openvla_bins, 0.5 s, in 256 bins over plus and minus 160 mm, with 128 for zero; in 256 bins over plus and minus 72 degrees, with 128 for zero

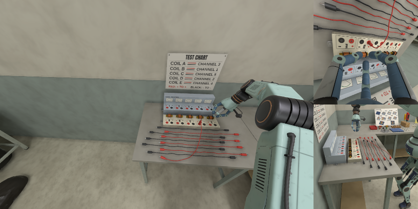R 411 70 732, -41 63 66, -85 -52 -3, 18, tips 0 -17 147, 15 8 147, -15 9 147. Base. Camera 691, 0 -75 -66

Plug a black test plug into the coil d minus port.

167 143 129 107 173 92 34 128 128 128 128 128 128 128 128 128 128 128 128
